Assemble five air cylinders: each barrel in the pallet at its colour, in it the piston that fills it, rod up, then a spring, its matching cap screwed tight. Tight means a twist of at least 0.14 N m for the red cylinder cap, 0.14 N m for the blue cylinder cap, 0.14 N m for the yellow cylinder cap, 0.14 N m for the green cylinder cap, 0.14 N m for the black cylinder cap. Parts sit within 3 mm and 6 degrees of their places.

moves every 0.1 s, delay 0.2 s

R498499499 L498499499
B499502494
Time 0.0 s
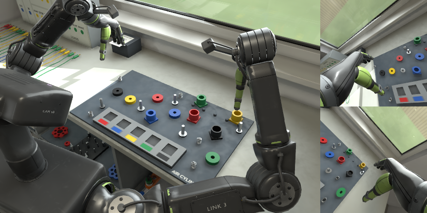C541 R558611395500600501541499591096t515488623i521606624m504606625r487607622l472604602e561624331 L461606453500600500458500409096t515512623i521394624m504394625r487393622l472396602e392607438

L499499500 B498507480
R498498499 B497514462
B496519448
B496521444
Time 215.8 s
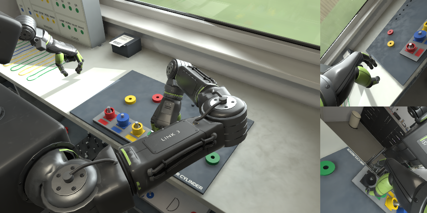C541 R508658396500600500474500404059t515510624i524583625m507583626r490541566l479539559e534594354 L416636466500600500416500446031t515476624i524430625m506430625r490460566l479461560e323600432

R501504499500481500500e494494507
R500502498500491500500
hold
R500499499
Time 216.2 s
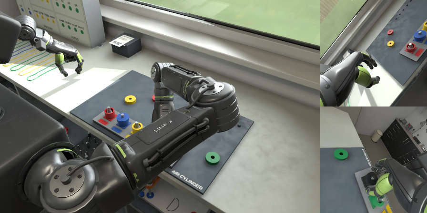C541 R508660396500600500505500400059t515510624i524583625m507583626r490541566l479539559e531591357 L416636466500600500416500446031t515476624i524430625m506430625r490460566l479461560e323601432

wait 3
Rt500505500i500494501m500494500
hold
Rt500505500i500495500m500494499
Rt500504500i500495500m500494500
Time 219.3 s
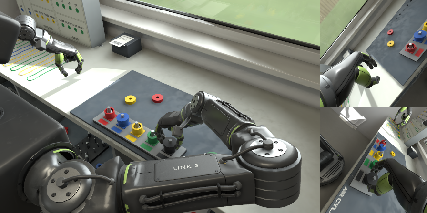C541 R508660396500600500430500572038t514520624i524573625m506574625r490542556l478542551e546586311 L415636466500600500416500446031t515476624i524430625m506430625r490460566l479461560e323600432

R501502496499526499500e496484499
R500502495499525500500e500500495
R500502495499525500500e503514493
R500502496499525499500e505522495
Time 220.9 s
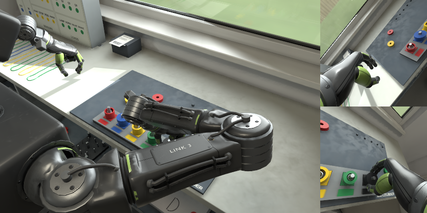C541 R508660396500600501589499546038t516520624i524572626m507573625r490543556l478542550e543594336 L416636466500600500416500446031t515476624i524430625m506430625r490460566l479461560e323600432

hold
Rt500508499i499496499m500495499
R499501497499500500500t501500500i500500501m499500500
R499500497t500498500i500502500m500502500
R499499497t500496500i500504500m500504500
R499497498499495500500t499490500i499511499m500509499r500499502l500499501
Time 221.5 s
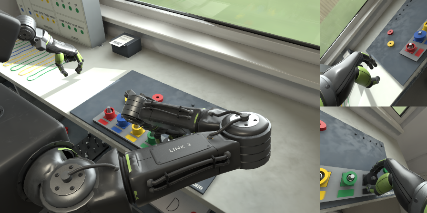C541 R508660396500600501589499545040t516519624i524573626m507574626r490543556l478542550e543594336 L416636466500600500416500446031t515476624i524430625m506430625r490460566l479461560e323600432

R500496498500487500500t499492500i499511499m500510499r500497503l501498505
R501495498500478500500t499495500i499507500m500506500r500498506l500499504
R501495498500468500500i500501500m500501500r500499504l501498504
R501496498500459501500r500500503l500499504e507495454
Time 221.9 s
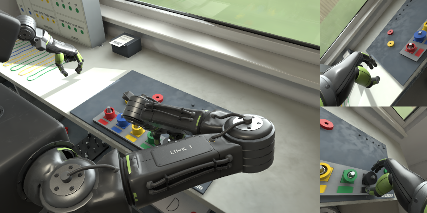C541 R508659395500600500579500561060t515510624i524585625m507585625r490540559l478540554e544593330 L416636466500600500416500446031t515476624i524430625m506430625r490460566l479461560e323600432

R501496498500454501500i500498500r500500502l501499504e505495450
R501496498501453501500r500500502e502497454
R501497498501457501500r500500502e499492468
R501499498501462501500r500500502l500500501
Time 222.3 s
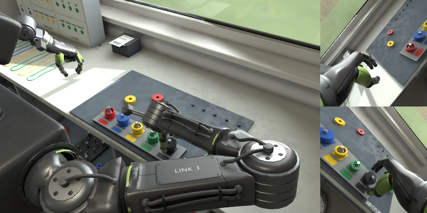C541 R508658395500600499525501597059t515510624i524583625m507584625r490540563l479539558e546591311 L416636466500600500416500446031t515476624i524430625m506430625r490460566l479461560e323600432

R501499499501465501500r500500502
R501499500500468501500r500500502
R501499500500469500500
R501499500501468500500e502513503
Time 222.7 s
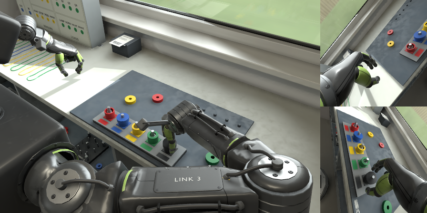C541 R508657395500600499472501596059t515510624i524583625m507584625r490540566l479539559e546588306 L416636466500600500416500446031t515476624i524430625m506430625r490460566l479461560e323600432

R500499499501466500500e503525505
R500499499500464501500e503530511
R500499499500459501500
R500500499500453501500
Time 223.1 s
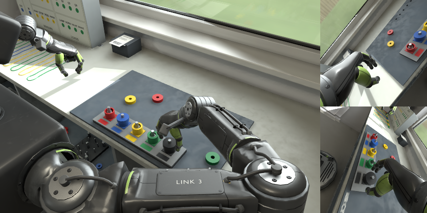C541 R509657395500600500429500571059t515510624i524583625m507584625r490540566l479539559e547597309 L416636466500600500416500446031t515476624i524430625m506430625r490460566l479461560e323600432

R500500500501450500500
R500499501501449500500
R500499500500449500500e491501546
R499499500500449500500
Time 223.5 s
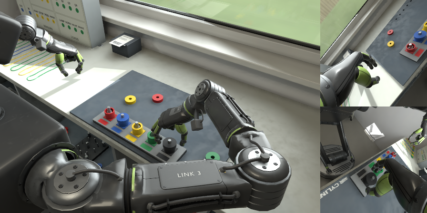C541 R509657395500600501400500506059t515510624i524583625m507584625r490540566l479539559e546602325 L416636466500600500416500446031t515476624i524430625m506430625r490460566l479461560e323600432

R500499500500450499500e486493545
R500500500500449499500
R500500500500449499500e483494537
R500501500500450499500e482484534
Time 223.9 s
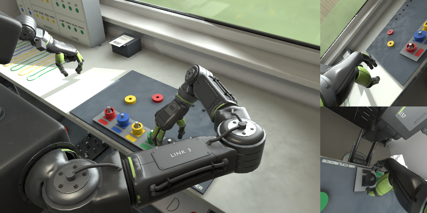C541 R509657396499600501418500442059t515510624i524583625m507584625r490540566l479539559e542601339 L416636466500600500416500446031t515476624i524430625m506430625r490460566l479461560e323600432

R501502500500453499500e483475527
R501503499500458499500
R500504498500468500500e490488513
R500504498500479500500e493491509
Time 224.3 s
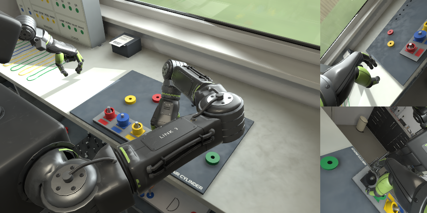C541 R509658396500600500477500403059t515510624i524583625m507584625r490540566l479539559e535595353 L416636466500600500416500446031t515476624i524430625m506430625r490460566l479461560e323600432

R501502499500489499500
R500501499500496500500
hold
hold
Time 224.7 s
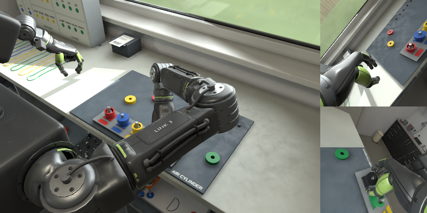C541 R509660396500600500505500400059t515510624i524583625m507584625r490540566l479539559e532592357 L416636466500600500416500446031t515476624i524430625m506430625r490460566l479461560e323600432

Rt500503500i500498500m500498500
Rt500505500i500495500m500495500
Rt500505500
Rt500505500i500495500m500495500
Rt500504500i500495500m500495500
Rt500504500i500495500m500495500
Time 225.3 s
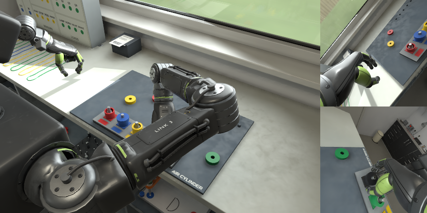C541 R508660396500600500505500400050t515514624i524579625m507579625r490540566l479539559e532592357 L416636466500600500416500446031t515476624i524430625m506430625r490460566l479461560e323600432

Rt500504500i500495500m500495500
Rt500504500i500495500m500501500
Ri500498500m500499500
Rt500510498i500496499m500495499r500500498l500500498
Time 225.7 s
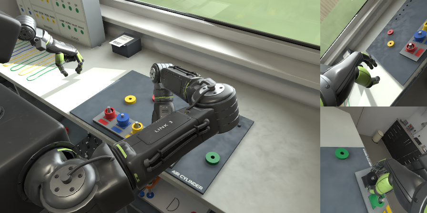C541 R508660396500600500505500400042t515518625i524574626m507575625r490540566l479539559e532592357 L416636466500600500416500446031t515476624i524430625m506430625r490460566l479461560e323600432

Rt501516497i499493498m499492498r500500497l501500497
R500499499500506500500t501517497i499492498m499492498
R501500498500515500500t501518496i499490498m500491497r500500497l501501497
R501501498500526499500m500491498r500500497
R501501498500536499500l500500498e508504488
R501502498501545500500t503517497r500500497l500500498
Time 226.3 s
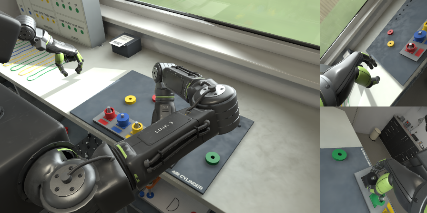C541 R509660396500600500489500401039t514520624i524572625m506574625r490540562l479540556e533594355 L416636466500600500416500446031t515476624i524430625m506430625r490460566l479461560e323600432

R501502497501551500500e516503473
R501501497500554500500t504517497r500501497l500501498
R501501497500556500500e518501460
R501502497500555500500
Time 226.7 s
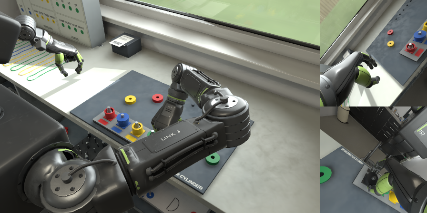C541 R509660396501600501428501431039t513520624i524572625m506574625r490540559l479540553e539595344 L416636466500600500416500446031t515476624i524430625m506430625r490460566l479461560e323600432

R501501496500555500500t505517497r499501498l500501499e514498453
R501501496500556500500e511495450 Le500499500
R501502496500555500500e508493451
R501502496501551500500r500502499l500501499e503488460
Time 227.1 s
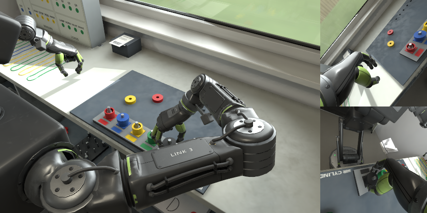C541 R509660395501600500400501507038t514520624i524572625m506574625r490541557l478541552e545593324 L416636466500600500416500446031t515476624i524430625m506430625r490460566l479461560e323601432

R500502496500546499500e500485469
R500502496500541499500e497479481
R500502496500534500500e495473491
R500502496500528500500e496480495
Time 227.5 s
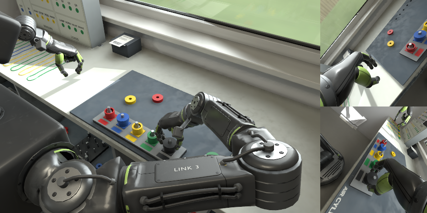C541 R509660395500600500431500572038t515521624i524573625m506575625r490543556l478542551e546586311 L415636466500600500416500446031t515476624i524430625m506430625r490460566l479461560e323600432

R500502496500525499500e498493496
R500502496500525499500e501506494
R499502496499528500500e504519493
R499502496499532500500t503515497i498489498m500490497e505528497
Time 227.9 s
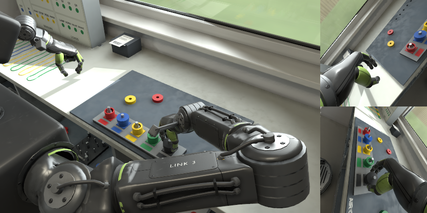C541 R508660395500600500467500594038t515521624i524573625m506575625r490543556l478542551e545582309 L416636466500600500416500446031t515476624i524430625m506430625r490460566l479461560e323600432

R500502497500534499500e504527504
R500502497500536499500
R500502497500541499500
R500502498500541499500e497503540
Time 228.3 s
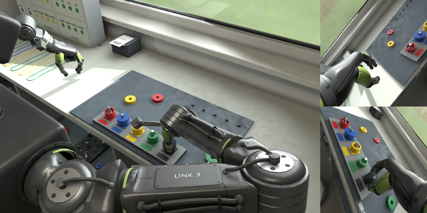C541 R508660395499600500514500599038t516521624i524574625m506574625r490543556l478542551e546592310 L416636466500600500416500446031t515476624i524430625m506430625r490460566l479461560e323601432

R499502498499537499500
R499501498499531499500
R499502498499527499500
R499501498499523499500
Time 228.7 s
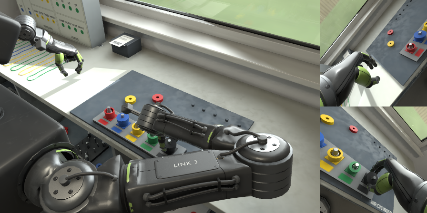C541 R508660395500600501565500576038t514521624i524573625m506574625r490543556l478542551e545593326 L416636466500600500416500446031t515476624i524430625m506430625r490460566l479461560e323600432

R499501498499519500500
R499501498500516500500t507516497e494501519
R499501498499513499500
R500501497499508499500t510516497i497490498
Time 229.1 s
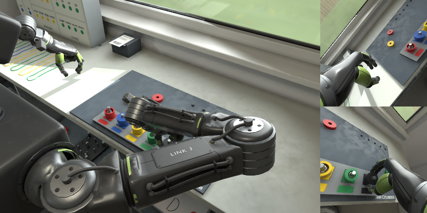C541 R508660396499600501586500552038t512521624i525572625m507575625r490543556l478542551e543594335 L416636466500600500416500446031t515476624i524430625m506430625r490460566l479461560e323600432

R500501497499504500500
Rt513516496
hold
Rt514517496
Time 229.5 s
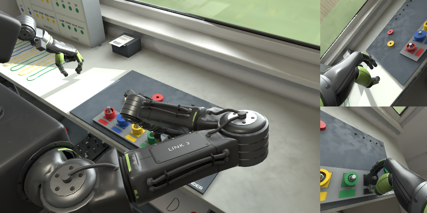C541 R508660396500600501590500544038t510521624i524572625m507575625r490543556l478542551e542594338 L416636466500600500416500446031t515476624i524430625m506430625r490460566l479461560e323600432

Rt507509499i499495499m500495499
R500500497t499500500i500499500m500500501
Rt500498500i500502500m500502500
R500499497t500496500i500504500m500504500
R500496497500501500500t502490500i499510500m500509499r500499502l500499501
R500491498t503491501i499511500m499509500r500497503l501497503
R503484498t504494501i499508500m499503500r500499505l501498506
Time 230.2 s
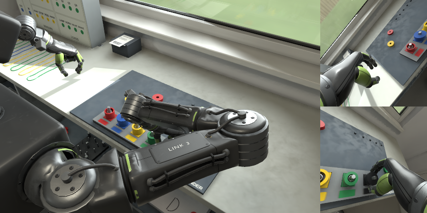C541 R508660396500600500590500543045t510518624i525576625m507579625r490543556l478542551e542594337 L416636466500600500416500446031t515476624i524430625m506430625r490460566l479461560e323600432

R509478498500499500500i500502500r500499504l501499504
R522481494500492500500t502500500i500499500r500501505l500500502
R537489491500482500500r500499505l500500502
R543497488500472501500t501500500e510500426
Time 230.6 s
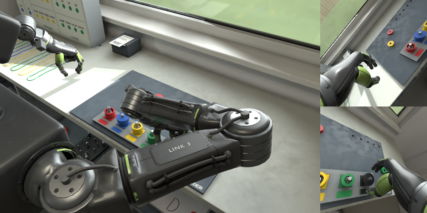C541 R510653395500600500590500545060t514510625i524585625m506584625r490541561l479540556e544590330 L416636466500600500416500446031t515476624i524430625m506430625r490460566l479461560e323600432

R540500489500463501500t501500500r500500502e503504426
R533502491501460500500r500500501l500500502e497505436
R526503493501463500500
R520504495500466500500
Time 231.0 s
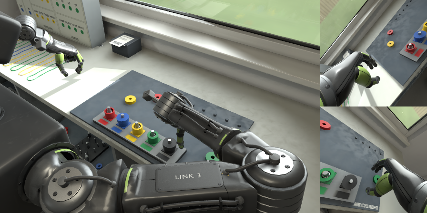C541 R527652391499600499561501579059t515510625i524584625m506584625r490541565l478540558e546591300 L416636466500600500416500446031t515476624i524430625m506430625r490460566l479461560e323600432

R517505496500467500500
R517507496501468500500l501499501
R516508495501469500500
R514509496501470500500
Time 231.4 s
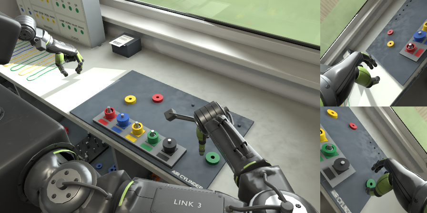C541 R536654389500600499514501599059t515510625i524584625m506584625r490540566l478540559e544594291 L416636466500600500416500446031t515476624i524430625m506430625r490460566l479461560e323600432

R512512497501469501500
R508515498501470501500
R504514499501478500500
R501510499500488499500
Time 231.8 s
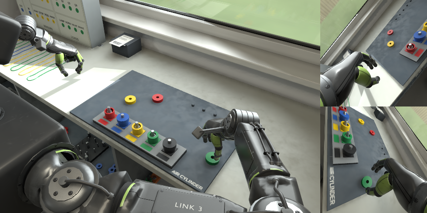C541 R543660388499600500468500595059t515510625i524584625m506584625r490540566l479539560e545597294 L416636466500600500416500446031t515476624i524430625m506430625r490460566l479461560e323600432

R499505498500495499500
R499502498500498500500
hold
hold
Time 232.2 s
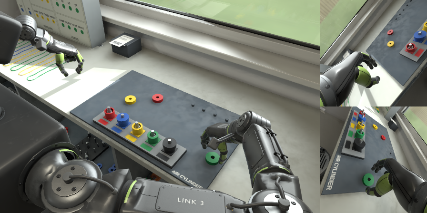C541 R543664388500600500453500588059t515510625i524584625m506584625r490540566l479539560e545599296 L416636466500600500416500446031t515476624i524430625m506430625r490460566l479461560e323600432

hold
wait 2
R498499499
hold
hold
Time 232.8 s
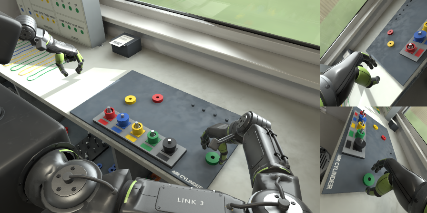C541 R543664388500600500453500588059t515510625i524584625m506584625r490540566l479539560e545599296 L416636466500600500416500446031t515476624i524430625m506430625r490460566l479461560e323600432

R500500500
R499503500
R499506500e500498504
R499509499
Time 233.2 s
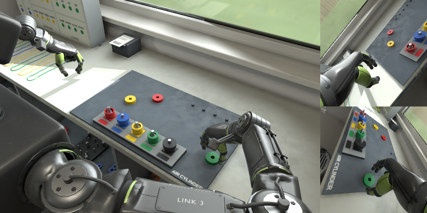C541 R543665388500600500453500588059t515510625i524584625m506584625r490540566l479539560e545599296 L416636466500600500416500446031t515476624i524430625m506430625r490460566l479461560e323600432

R499510499
R499507499
R500503499
hold
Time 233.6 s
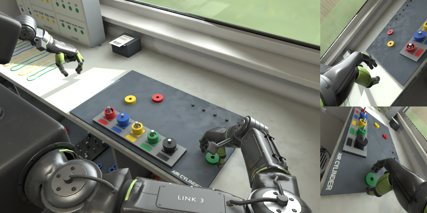C541 R543669388500600500453500588059t515510625i524584625m506584625r490540566l479539560e546599297 L416636466500600500416500446031t515476624i524430625m506430625r490460566l479461560e323600432

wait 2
Rt500505500i500495500m500495500
hold
Ri500495500m500495500
Rt500504500i500495500m500495500
